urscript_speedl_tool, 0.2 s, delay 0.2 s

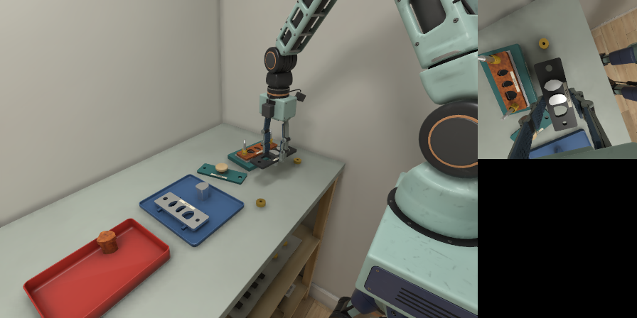R 120 412 735, 2 100 -2, 66 -3 -75, 57. Base. Camera 514, 1 52 86, 100 -1 0

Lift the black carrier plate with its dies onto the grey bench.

speedl(in_tool([-0.002, 0.004, 0.080, 0.00, 0.00, 0.00]), a=5)
rq_move(166)
set_base([0.000, 0.000, 0.00])
